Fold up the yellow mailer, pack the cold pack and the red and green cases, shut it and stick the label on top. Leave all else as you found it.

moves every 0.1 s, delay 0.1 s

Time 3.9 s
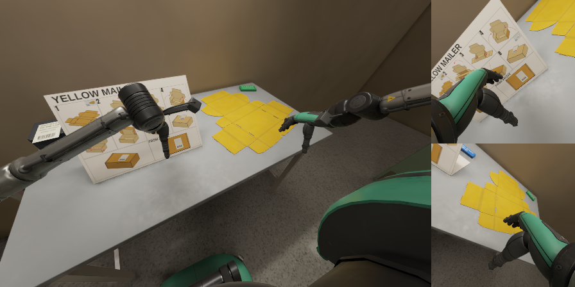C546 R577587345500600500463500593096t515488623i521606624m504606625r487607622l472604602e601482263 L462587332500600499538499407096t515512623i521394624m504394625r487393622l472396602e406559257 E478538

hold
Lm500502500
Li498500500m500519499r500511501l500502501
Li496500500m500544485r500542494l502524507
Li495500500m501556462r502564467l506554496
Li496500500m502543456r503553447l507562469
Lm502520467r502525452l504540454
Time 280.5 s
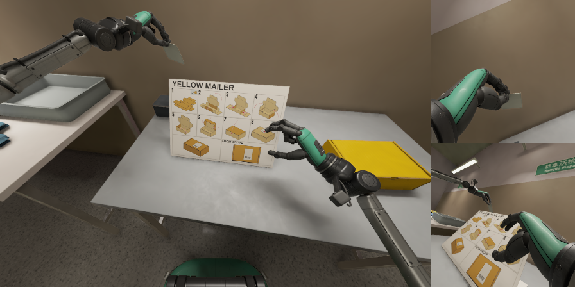C547 R543580326427545551482415550060t515509624i524584625m506584625r490540566l479539560e595593210 L455532401543566561490571430000t516459623i523449625m506444625r490457556l478458551e396534280 E500538

B499497500
B498492500
B497486501
Lt500494498i498507497m500503499 B495481501
B493475502
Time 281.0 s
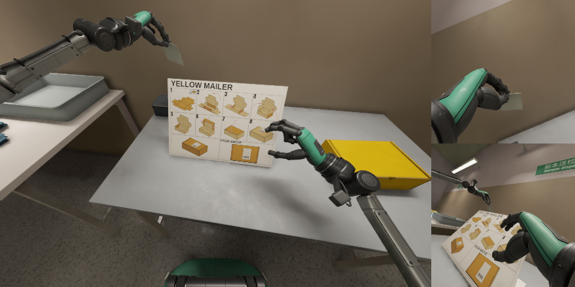C547 R543580326427545551482415550060t515509624i524584625m506584625r490540566l479539560e596593210 L455532401544566561490571430000t516459623i523449625m506444625r490457556l478458551e398534280 E500538

B492470502
B491465502
B490460502
B489456502
B488452503
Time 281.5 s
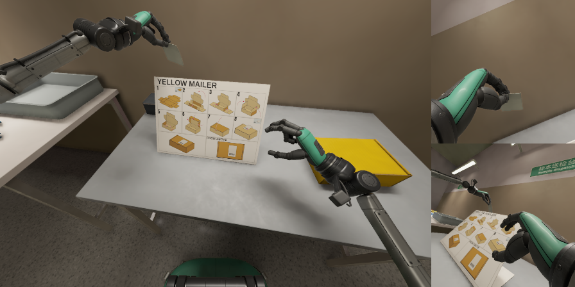C547 R543580326427545551482415550060t515509624i524584625m506584625r490540566l479539560e597593209 L455532401544566561490571430000t515459623i523450625m506444625r490457556l478458551e399534279 E500538

B487449503
B486445503
B486443503
B485441503
B485440504
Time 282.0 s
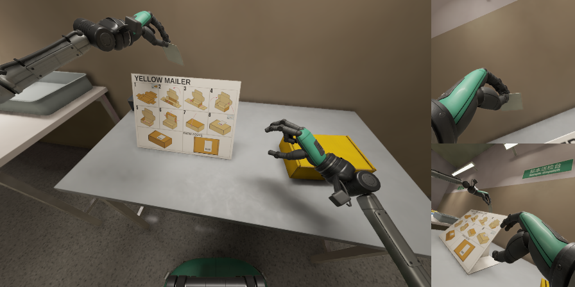C547 R543580326427545551482415550060t515509624i524584625m506584625r490540566l479539560e598593209 L455532401544566561490571430000t515459623i523450625m506444625r490457556l478458551e399534279 E500538

B484439504
B484438504
B484439503
B485439503
B485441503
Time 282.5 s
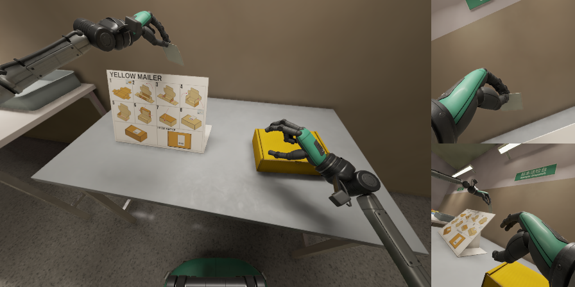C547 R543580326427545551482415549060t515509624i524584625m506584625r490540566l479539560e597593209 L455532401544566561490571430000t515459623i523450625m506444625r490457556l478458551e399534279 E500538

B485443503
B486446503
B487448503
B488451503
B489455503
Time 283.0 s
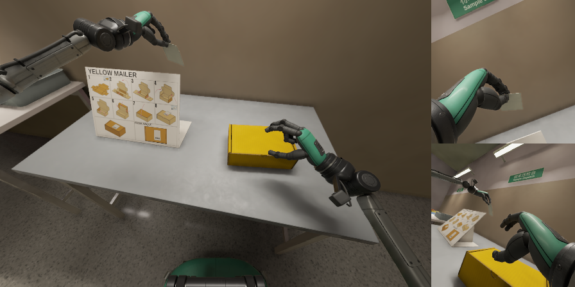C547 R543580326427545551482415549060t515509624i524584625m506584625r490540566l479539560e597593210 L455532401544566561490571430000t515459623i523450625m506444625r490457556l478458551e399534279 E500538

B490459502
B491464502
B492469502
B493475502
B494480501
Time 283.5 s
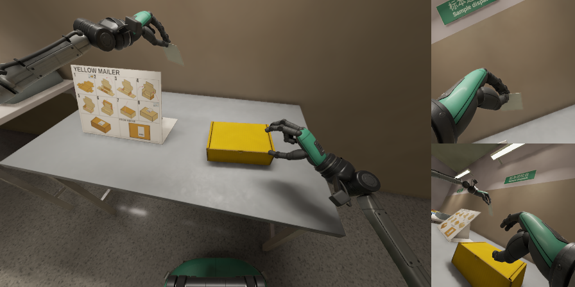C547 R543580326427545551482415549060t515509624i524584625m506584625r490540566l479539560e595593210 L454532401543566561490571430000t515459623i523450625m506444625r490457556l478458551e397534280 E500538

B496486500
B498491500
hold
hold
hold
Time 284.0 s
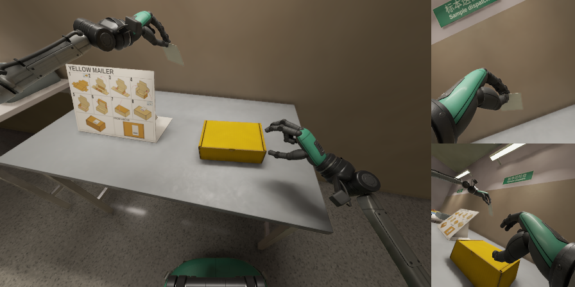C547 R543580326427545551482415550060t515509624i524584625m506584625r490540566l479539560e594593210 L454532401543566561490571430000t515459623i523450625m506444625r490457556l478458551e396534280 E500538

hold
hold
hold
hold
hold
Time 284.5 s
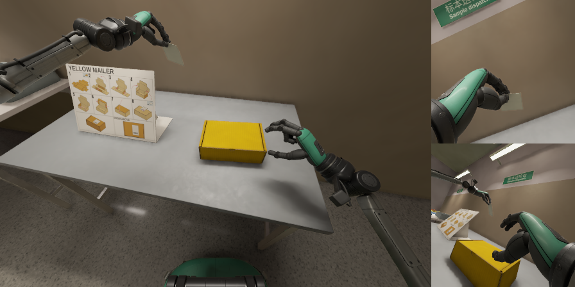C547 R543580326427545551482415550060t515509624i524584625m506584625r490540566l479539560e594593210 L455532401544566561490571430000t515459623i523450625m506444625r490457556l478458551e396534280 E500538

R501499508499496494500t500504500i500496500m500496500 L515510488
R502498517497492488500t500510500i500490500m500490500 L531519476500499500500
R503498522497489484500t500507500i500492500m500492500 L541524470t501494498m500504498
R504498522497489484500t500509499i500496500m500496499r500500499l500500499 L540523471500499500500t502492498i499507497
R504498522497490484500t499500500i500499500m500498500r499500500l500501500 L539524471500499500500t502491497i498508496m500505497
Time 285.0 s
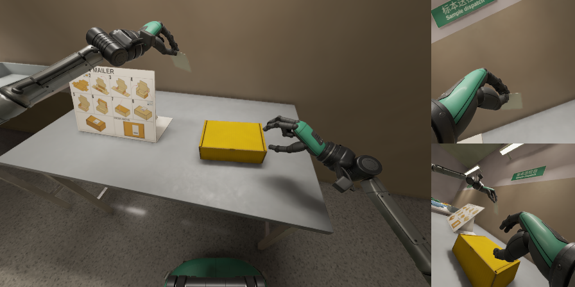C547 R543580333430558541463421549045t515516624i524576625m506576625r490540566l479539560e606585225 L467540392543567561490571430000t515459624i523450625m506445625r490457556l478458551e395545278 E500538

R503498521496490484500t500503500i500496500m500497500r499500500 L539523470t502490497
R503498521496490484500i500498500m500499500r500500501 L539523470501499500500t501492497i498508497m499504498
R503498521497490484500t501517497i499491499m500493498r500500498l500500498 L540523470501499500500t501491497
R503498522497490484500t500501500i500499500m500499500r501500500l500499500 L540525471500499500500t501493498m500503499
R503498522497490484500t500507499i500496499m500496499l500500499 L540524471500499500500t501495498i498507497m500502499
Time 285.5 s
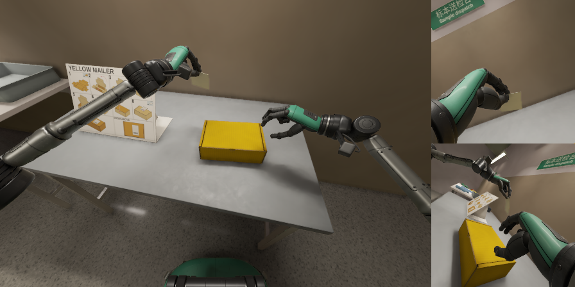C547 R546580343443578526435438544030t515526623i523570625m506571624r490540565l478540559e611574246 L487552376542566562492571430000t516459624i523450625m506445624r490457556l478458551e401560278 E500538

R502497522497490484500t500494501i500503500m500502501r500500501l500500501 L540524471e519524501
R502498521497490483500 L540524470500499500500t501494498e521522501
R502498521497490483500 L540524470e523522501
R502498521498490484500 L540525470499499500500e526524499
R501498521498490484500l501500500 L540525470e528524499
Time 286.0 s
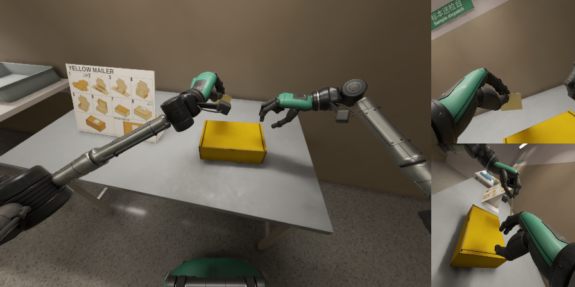C547 R548580354465593512413463533035t515522624i523572625m506572625r490540566l478539560e604566267 L508564361541566563492571430000t515460624i523450625m506445624r490457556l478458551e413572278 E500538

R501498522497490484500 L538522472e527521498
R501498522497490484500 L525515481500500500500e518513498
R501498521497490484500
R501499521497490484500
R501499519497490485500
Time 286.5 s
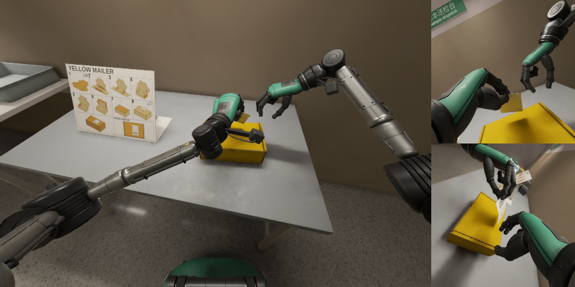C547 R550580364490599502402490517036t515522624i523572625m506572625r490540566l479539559e590554285 L520572352541566563493571430000t515460624i523450625m506445624r490457556l478458551e420578277 E500538

R501499512499493490500
R500499505
R501500500500500499500
hold
R500500500
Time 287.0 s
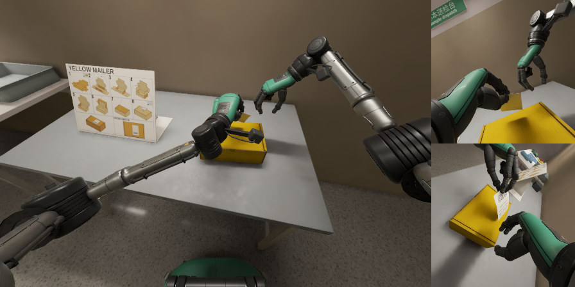C547 R551579368502600499400502510036t515522624i523572625m506572625r490540566l479539559e585548290 L520572352541567562493571430000t515460624i523450625m506445624r490457556l478458551e420578277 E500538

hold
hold
R495500499 L501511500500496494500
R490501499 L502522499500492488500
R487502499 L502528497500492486500
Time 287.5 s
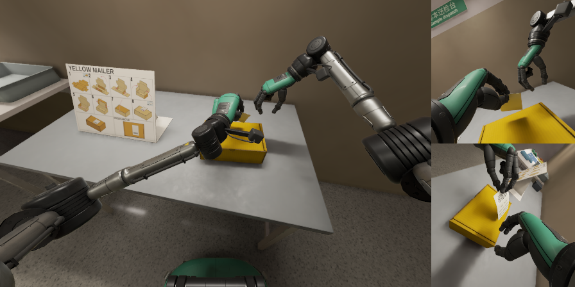C547 R549580368502600500400502510036t515522624i523572625m506572625r490540566l479539559e584549290 L520575352542565564499571429000t515460624i523450625m506445624r490457556l478458551e422583274 E500538

R487501500 L501526495500493488500
R487501500 L500525492500496493500e504515485
R486501500 L499524488e498509488
R484504499 L498523488
R479508498 L499523488
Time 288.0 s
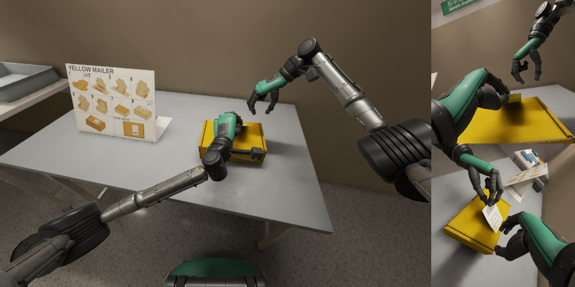C547 R542580368502600499400502510036t515522624i523572625m506572625r490540566l479539559e582550291 L521587348545559567514570430000t515460624i523450625m506445624r490457556l478458551e424590266 E500538

R470518496 L499524488
R462525495 L499523489
R462527496 L499515494
R468524497 L500505498i499505498m500502499
R481519498e495507499
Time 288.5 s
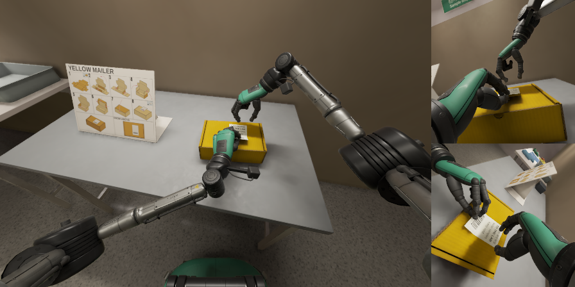C547 R527591367502600499400502510036t515522624i523572625m506572625r490540566l479539559e576556291 L520597344546559567514570430000t515460624i523450625m506444625r490457556l478458551e423593261 E500538

R492516498e500505498
R500513499
R501512499
R501508500
Lt502492498i499506498m500503499
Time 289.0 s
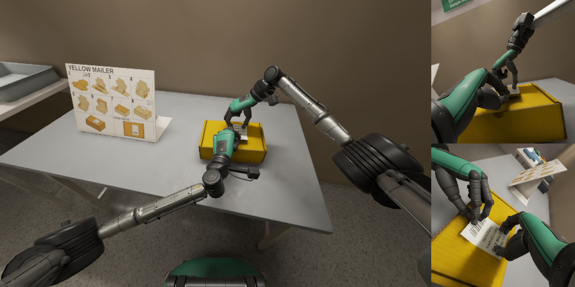C547 R523597366501600500400501510035t515522624i523572625m506572624r490540566l479539559e575558290 L520597344545559567514570430000t515460624i523450625m506444625r490457556l478458551e423593261 E500538

Ri501501501m500501501 Lt502490497i498507497m500504498
Rt500503500i500501501m500500501 Lt502489496m500505498
Rt500508499i500498500m500497500r500501498l500500498
Rt501513497i500496499m500495499r500500497 L500500500t503489496i498509496m499505498
Rt501511498i500495499l501500497
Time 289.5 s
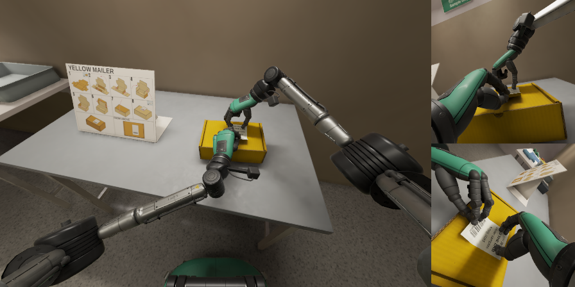C547 R523597366501600500400501510030t515525624i523571625m506571624r490540565l479539559e575558290 L520597344545559567514570430000t515459624i523450625m506445625r490457556l478458551e423593261 E500538

Rr500500497
R503506499r500500497l501501498
Rt499489503i500501501m500505502r500500502l500500502 Lt502491497i498507497
Rt499487503i500503502m500506502r500500502l500500504 Lt501496499i499503499m500502499
Rr500499503 Lt500501500i500499500m500499500
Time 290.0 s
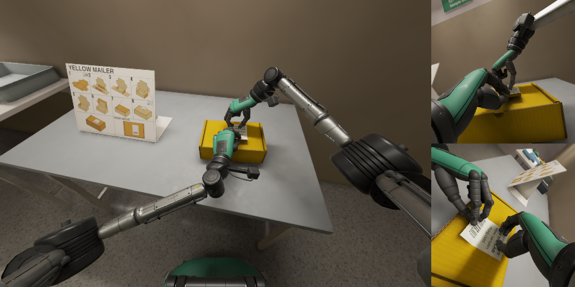C547 R523597366500600500400500510024t516530623i523570625m506568624r490540563l479540557e575558290 L520597344545559567514570430000t515459624i524450625m506445625r490457556l478458551e423593261 E500538

Rt499491501i500503501m500505501r500500502l500500502 Lt500501500
R502507500t499493500i501503500m500504501 Lt500502500i500498500m500498500
Rt499494500i501504500 Lt501502500i500497500m500497500
Lt501505500i500494500m500495500
R500500501500500500500t499496500m500504501 L500500501t501511500i500487500m500491500r500502504l500501501
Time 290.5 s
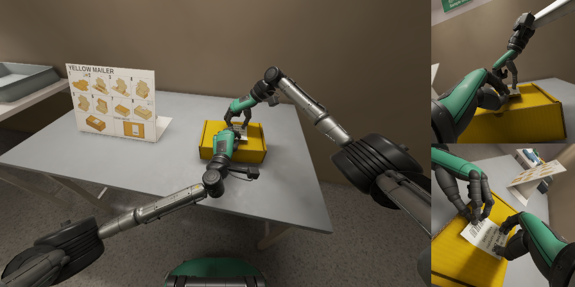C547 R523597367501600500400501510036t515521624i523571625m506571625r490540566l479539560e575558291 L520597344545559567514570430002t514462624i524448625m506442625r490457556l478458551e423593261 E500538

Lt501513500m500493500r500501504l501502505
Rt500499500 Lt502512500m501496501r500502507l500502504
Rt500502500i500499500m500502501 Lt502510500l501501506
Rt500503500 Lr500501505
R501502498i500498500 L501500497t502508501r500500502l501500504
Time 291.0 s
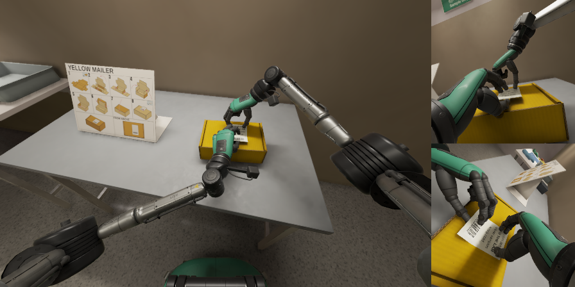C547 R523597367501600500400500510040t515519624i524574626m506573625r490540566l479539560e575558290 L520597344545559567514570430022t515472623i524435625m507434626r490460563l478461557e423593261 E500538

R502506498499500499500t500502500m500501501 L502500496r500500502l500500502
R503507498499500498500 L502499490
R503508498 L501497481t502506502
L499493472
Ri499499500m500501502 L497487471t500500501
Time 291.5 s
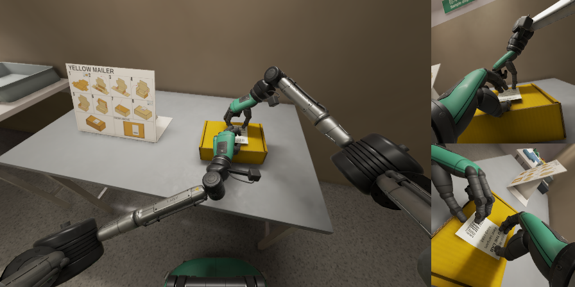C547 R523597366501600500400501510037t515521624i524573625m506573625r490540566l479539560e576558290 L520596339546559567514570430028t516478624i524435625m507434626r490460566l478461559e422594259 E500538

Rm500500502 L496480468t499496500e492501492
L496470465t499494499e493500495
L497472471e496500496
L499484485t499497500e500501498
Le501500500
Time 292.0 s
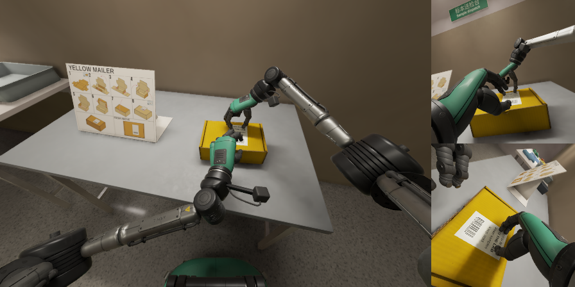C547 R523597366501600501400501510036t515521624i523572625m506573625r490540566l479539560e576559290 L519584324546559567514570430023t516473624i524435625m507434626r490460566l478461559e419595256 E500538

L501501501
Ri501500500
R503502500
R503492500m500500502
R501487490
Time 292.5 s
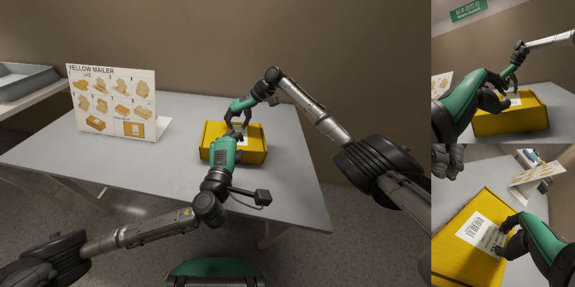C547 R523596366502600500400502510037t515521624i524572625m506574627r490540566l479539560e576558290 L519584323546559567514570430022t515472625i524435625m507434626r490460566l478461559e419594255 E500538

R498487472m500499499
R497497467
R499506480 L500499499
R499513495m500500499
R499515501
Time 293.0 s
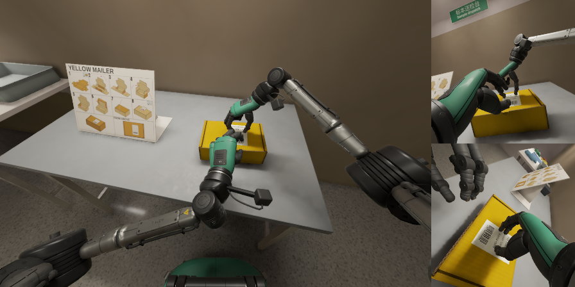C547 R522596357502600500401502510036t515521624i524572625m506573626r490540566l479539560e583563285 L519584323546559567514570430022t515472625i524435625m507434626r490460566l478461559e419594255 E500538

R500513500
hold
R501500499i500502500
R501490500
R500485490m501501501
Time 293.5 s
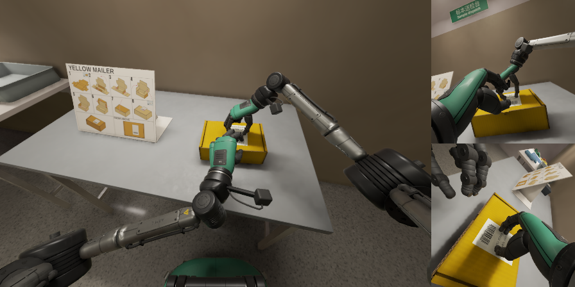C547 R522596356502600499400502510036t515521624i524572625m506572625r490540566l479539560e583563285 L519584323546559567514570430022t515472625i524435625m507434626r490460566l478461559e419594255 E500538

R497486471e521502488
R497498465
R498507479
R500513495i500499500m499499500
R500515501
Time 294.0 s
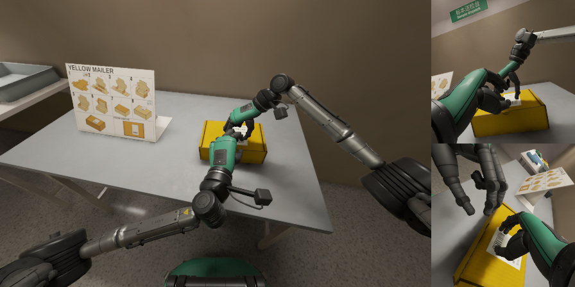C547 R521596346502600500400502510037t515521624i524573625m507573626r490540566l479539560e590565280 L519584323546559567514570430022t515472625i524435625m507434626r490460566l478461559e419594255 E500538

R500512500
hold
R501505500m500502501
hold
Ri500501501m501502501
Rm501503501
hold
R502496499 L500498499t500505500i500494501m500495500
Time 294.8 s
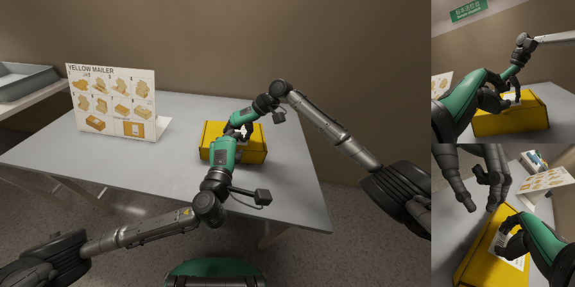C547 R521598347501600500400501510035t515521624i524572625m506571625r490540566l479539560e590566280 L519584323546559567514570430022t515472625i524435625m507434626r490460566l478461559e419594255 E500538

R504479499i499502500m500503501 L500494498t500510500i500489501m500489500
R510465497t500495500i499506500m500507501 L500490496t500515499i500484500m500484499
R520463494t500489500i500511500m500510500 L499488495t500513500
R530470489t500486500i500512500m500511500 L499488494
R536474488t500490500 L500489495i500497500
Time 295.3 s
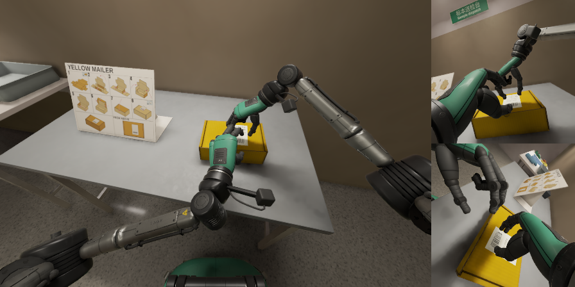C547 R527585344502600500400502510051t515515624i523580626m507581626r490540566l479539560e595561279 L518580322546559567514570430053t515487624i524419625m507419625r490460566l478461559e420594255 E500538

R539477487 L500489495
R540478487 L500490496
R540478486 L499492497e501498504
R540478486e523486482 L500495498e501498503
R532483489 Le500498501
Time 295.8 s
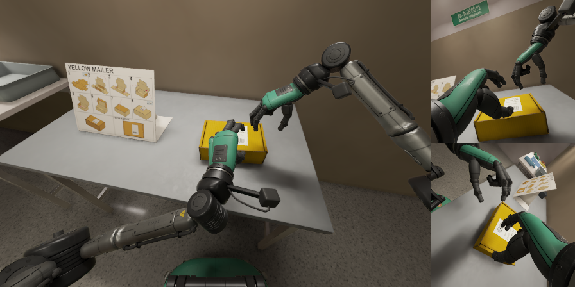C547 R547574338502600500400502510063t515507624i523586626m507586626r490540566l479539560e607556270 L518575320546559567514570430057t515489625i524418626m507418625r490460566l478461559e420594257 E500538

R516491495
hold
R499500501
hold
hold
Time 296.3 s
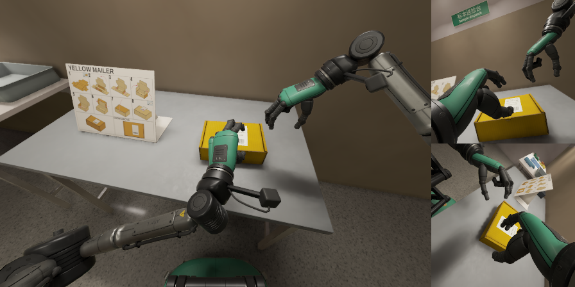C547 R553571336502600499400502510063t515507624i523586626m507586626r490540566l479539560e609555269 L518575320546559567514570430057t515489625i524418626m507418625r490460566l478461559e420594257 E500538

hold
hold
hold
hold
hold
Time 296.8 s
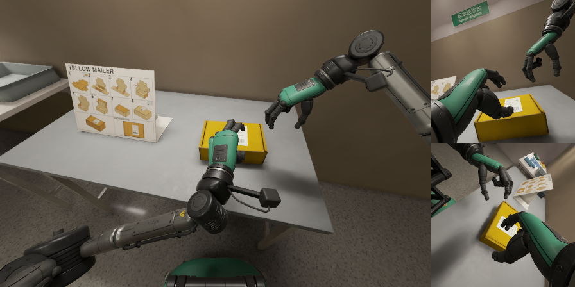C547 R553571336502600499400502510063t515507624i523586626m507586626r490540566l479539560e609555269 L518575320546559567514570430057t515489625i524418626m507418625r490460566l478461559e420594257 E500538

hold
hold
hold
hold
hold
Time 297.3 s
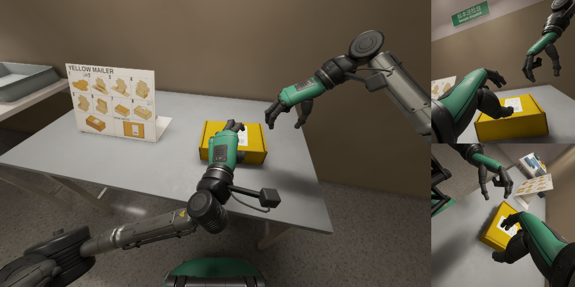C547 R553571336502600499400502510063t515507624i523586626m507586626r490540566l479539560e609555269 L518575320546559567514570430057t515489625i524418626m507418625r490460566l478461559e420594257 E500538

done
